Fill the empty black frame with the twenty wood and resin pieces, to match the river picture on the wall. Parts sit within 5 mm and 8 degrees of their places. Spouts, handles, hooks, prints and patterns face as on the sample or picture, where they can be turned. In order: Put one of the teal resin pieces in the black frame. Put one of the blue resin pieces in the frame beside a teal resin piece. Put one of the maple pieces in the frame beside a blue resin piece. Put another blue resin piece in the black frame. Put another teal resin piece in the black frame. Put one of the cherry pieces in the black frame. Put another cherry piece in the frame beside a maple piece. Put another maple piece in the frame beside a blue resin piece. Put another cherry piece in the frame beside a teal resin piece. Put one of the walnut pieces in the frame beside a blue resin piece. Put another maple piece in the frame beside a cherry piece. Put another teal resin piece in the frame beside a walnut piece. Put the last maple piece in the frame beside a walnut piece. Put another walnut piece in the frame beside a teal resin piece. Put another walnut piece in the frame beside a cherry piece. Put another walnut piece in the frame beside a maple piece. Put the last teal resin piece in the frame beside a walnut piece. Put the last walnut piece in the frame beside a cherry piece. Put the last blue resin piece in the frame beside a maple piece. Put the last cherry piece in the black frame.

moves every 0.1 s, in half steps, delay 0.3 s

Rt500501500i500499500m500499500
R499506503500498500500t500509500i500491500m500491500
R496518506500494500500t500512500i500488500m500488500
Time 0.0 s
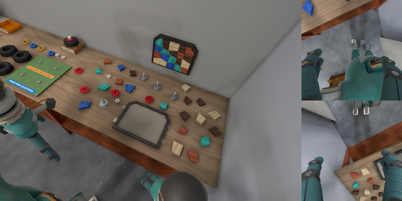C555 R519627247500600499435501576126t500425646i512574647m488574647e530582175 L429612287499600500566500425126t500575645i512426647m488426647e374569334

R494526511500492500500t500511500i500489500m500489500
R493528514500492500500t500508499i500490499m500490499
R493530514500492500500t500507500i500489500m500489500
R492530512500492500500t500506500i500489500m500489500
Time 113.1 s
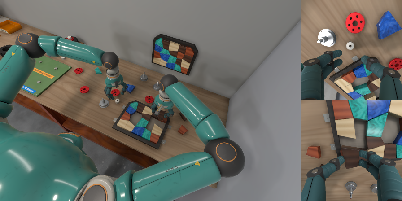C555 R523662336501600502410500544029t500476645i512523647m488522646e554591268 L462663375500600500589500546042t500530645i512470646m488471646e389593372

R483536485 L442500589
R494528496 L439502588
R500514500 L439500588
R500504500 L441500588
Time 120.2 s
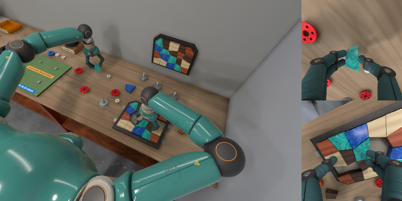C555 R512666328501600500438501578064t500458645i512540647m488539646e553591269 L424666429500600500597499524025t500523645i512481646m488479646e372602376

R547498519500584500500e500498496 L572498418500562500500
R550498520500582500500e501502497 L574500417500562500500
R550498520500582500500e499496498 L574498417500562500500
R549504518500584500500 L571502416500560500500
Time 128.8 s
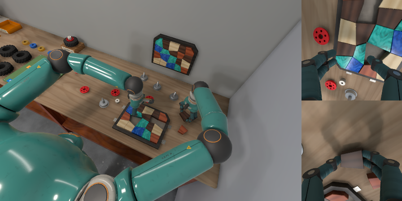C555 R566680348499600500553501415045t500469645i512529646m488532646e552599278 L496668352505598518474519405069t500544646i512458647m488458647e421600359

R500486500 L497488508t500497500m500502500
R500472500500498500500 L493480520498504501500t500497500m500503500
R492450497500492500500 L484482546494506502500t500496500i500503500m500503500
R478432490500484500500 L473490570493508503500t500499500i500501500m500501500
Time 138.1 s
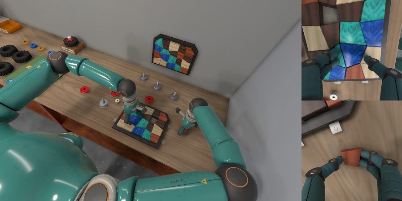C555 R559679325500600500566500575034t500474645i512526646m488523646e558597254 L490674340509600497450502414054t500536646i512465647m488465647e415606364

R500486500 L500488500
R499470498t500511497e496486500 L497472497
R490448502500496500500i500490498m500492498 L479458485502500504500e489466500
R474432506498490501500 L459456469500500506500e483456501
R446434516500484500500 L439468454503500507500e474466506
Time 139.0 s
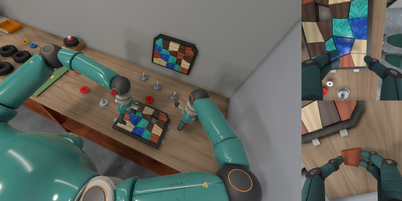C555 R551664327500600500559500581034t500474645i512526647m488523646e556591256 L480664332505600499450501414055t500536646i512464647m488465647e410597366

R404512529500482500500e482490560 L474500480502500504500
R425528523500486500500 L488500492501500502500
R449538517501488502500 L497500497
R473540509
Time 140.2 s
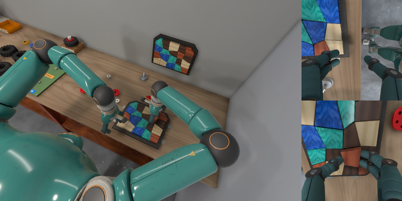C555 R519671338500600500540500592034t500474645i512526647m488523646e552591275 L468664324500600500450500414055t500536646i512464647m488465647e408595366

R501510502
R500506500
hold
hold
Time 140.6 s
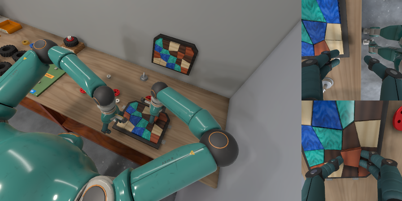C555 R519673338500600500540500592034t500474645i512526647m488523646e552592275 L468664324500600500450500414055t500536646i512464647m488465647e408595366

Rt500508498i500492498m500495499
Rt500503500i500497500m500498500
Rt500499500i500501500m500501500
Rt500498500i500502500m500502500
Rt500497500i500503500m500503500
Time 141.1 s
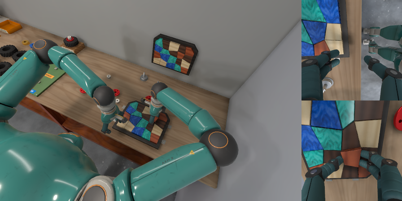C555 R519674338500600500540500592034t500473645i512526647m488523646e552592275 L468664324500600500450500414055t500536646i512464647m488465647e408595366

Rt500497500i500503500m500503500
Rm500504500
Rm500504500
hold
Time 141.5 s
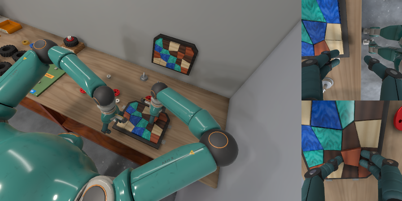C555 R519674338500600500540500592040t500470646i512529647m488526647e552592275 L468664324500600500450500414055t500536646i512464647m488465647e408595366

Rm500502500
hold
hold
R500490500t500492500i500508500m500508500 L488494503t500508500i500492500m500492500
R500478500 L474488506
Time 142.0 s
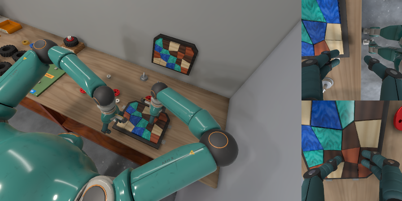C555 R519674338500600500540500592044t500469646i512530647m488530647e552592275 L468664324500600500450500414055t500536646i512464647m488465647e408595366

R506462504 L456478510
R517450510 L441470514i500497500
R536444524 L431466516
R553446532e493484503 L431466516e427478513
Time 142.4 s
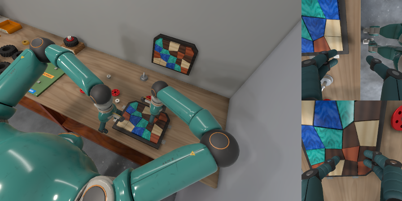C555 R520669339500600500540500592057t500462646i512537647m488536647e552591274 L462661325500600500450500414068t500543646i512458647m488458647e402593368

R559454538 L441472514e438478507
R559462536 L453476511
R552470530 L466482508
R541476526 L478488505
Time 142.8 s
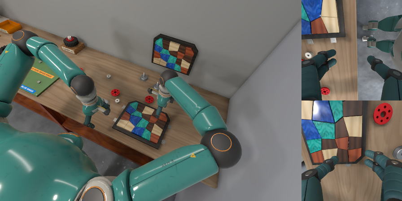C555 R530658345499600500540501592059t500461646i512538647m488537647e550588274 L448654328501600500450500414070t500544646i512457647m488457647e387589371

R529484518 L490496502
R518488512
R509494505 L500500500
hold
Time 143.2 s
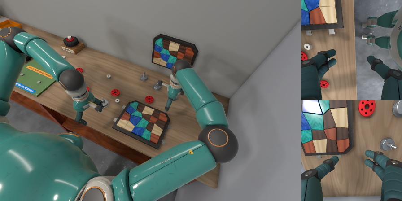C555 R539652350499600499540501592059t500461646i512538647m488537647e549588277 L443652329500600500450500414070t500544646i512457647m488457647e381588371

hold
hold
hold
hold
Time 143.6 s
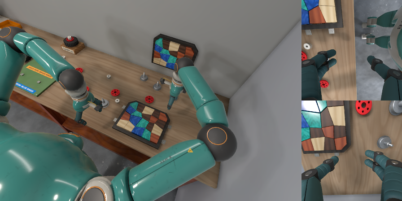C555 R540652351500600499540501592059t500461646i512538647m488537647e549588278 L443652329500600500450500414070t500544646i512457647m488457647e381588371

hold
hold
hold
hold
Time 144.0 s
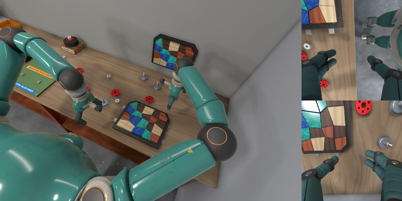C555 R540652351500600500540501592059t500461646i512538647m488537647e549588278 L443652329500600500450500414070t500544646i512457647m488457647e382588371

hold
hold
hold
hold
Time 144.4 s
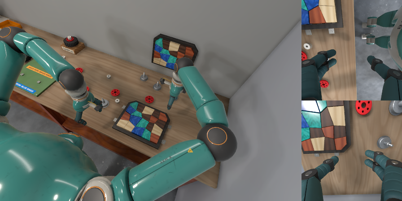C555 R540652351500600500540501592059t500461646i512538647m488537647e549588278 L443652329500600500450500414070t500544646i512457647m488457647e382588371

done
